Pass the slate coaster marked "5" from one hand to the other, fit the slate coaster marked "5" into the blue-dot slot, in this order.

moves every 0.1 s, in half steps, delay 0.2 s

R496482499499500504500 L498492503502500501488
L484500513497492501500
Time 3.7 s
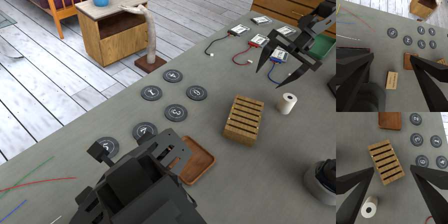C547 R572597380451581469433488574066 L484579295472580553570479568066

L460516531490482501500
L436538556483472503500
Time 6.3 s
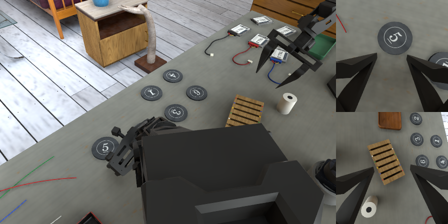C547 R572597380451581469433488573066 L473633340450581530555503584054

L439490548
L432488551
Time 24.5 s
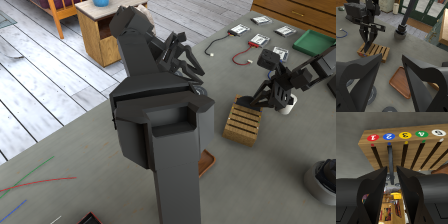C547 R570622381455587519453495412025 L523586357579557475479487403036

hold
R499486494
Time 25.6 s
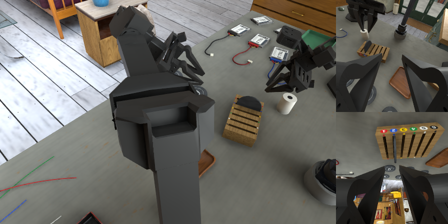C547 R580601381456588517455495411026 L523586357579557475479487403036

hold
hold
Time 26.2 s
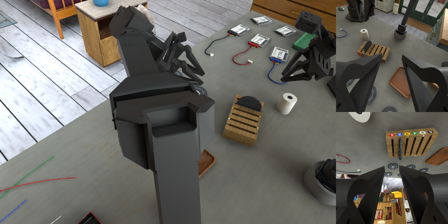C547 R585597382456588517455495411026 L523586357579557475479487403036

hold
hold
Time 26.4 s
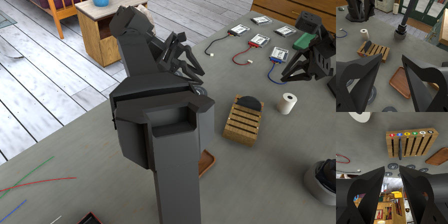C547 R585597382456588517455495411026 L523586357579557475479487403036

hold
hold
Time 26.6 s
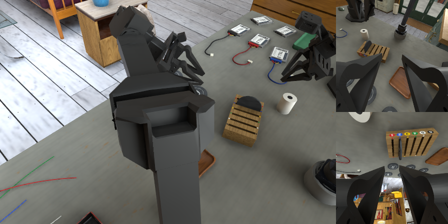C547 R585597382456588517455495411026 L523586357579557475479487403036

hold
hold
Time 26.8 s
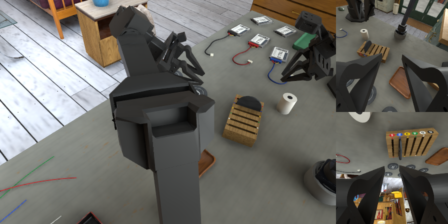C547 R585597382456588517455495411026 L523586357579557475479487403036

done
